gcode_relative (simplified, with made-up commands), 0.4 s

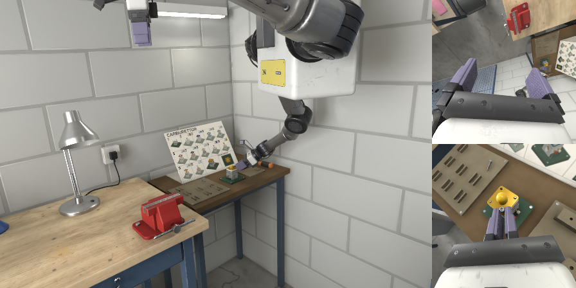R 63 -618 64, 80 -20 -57, -25 -97 -1, 8. L 448 -30 691, 0 0 -100, 0 -100 0, 94. Base. Camera 385 841 618, -13 -95 -27, -99 16 -6

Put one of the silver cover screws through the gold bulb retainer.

T1 G91 G1 X0.2 Y-0.3 Z-0.3 A0.0 B0.0 C0.0 S23.0
